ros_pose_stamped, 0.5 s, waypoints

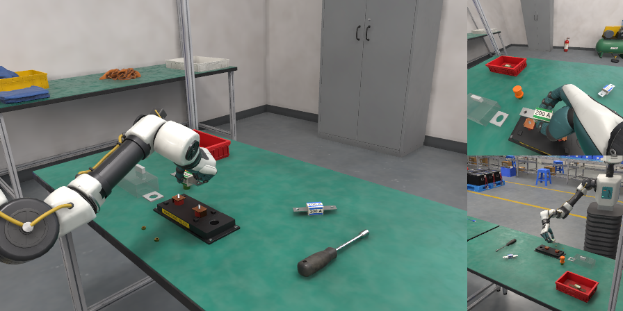R 588 -344 116, 16 59 -79, 97 -26 0, 21, tips 15 29 124, 23 64 125, 6 65 125, -10 43 56, -22 42 51. Base. Camera -121 -950 513, 78 51 -35, 53 -84 -4
pose: {position: {x: 0.5882, y: -0.3436, z: 0.1159}, orientation: {x: -0.751, y: -0.574, z: -0.258, w: 0.199}}
gripper: {position: 0.0210}
thumb: {thumb_x: 0.0148, thumb_y: 0.0286, thumb_z: 0.1242}
index: {index_x: 0.0234, index_y: 0.0640, index_z: 0.1254}
middle: {middle_x: 0.0062, middle_y: 0.0651, middle_z: 0.1250}
ring: {ring_x: -0.0098, ring_y: 0.0427, ring_z: 0.0559}
little: {little_x: -0.0220, little_y: 0.0419, little_z: 0.0506}
base: {forward: 0.0000, left: 0.0000, turn_left: 0.000}

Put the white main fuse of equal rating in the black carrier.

pose: {position: {x: 0.5810, y: -0.3473, z: 0.1040}, orientation: {x: -0.751, y: -0.575, z: -0.259, w: 0.197}}
gripper: {position: 0.0064}
thumb: {thumb_x: 0.0169, thumb_y: 0.0452, thumb_z: 0.1191}
index: {index_x: 0.0226, index_y: 0.0542, index_z: 0.1226}
middle: {middle_x: 0.0059, middle_y: 0.0583, middle_z: 0.1224}
ring: {ring_x: -0.0099, ring_y: 0.0424, ring_z: 0.0558}
little: {little_x: -0.0215, little_y: 0.0412, little_z: 0.0508}
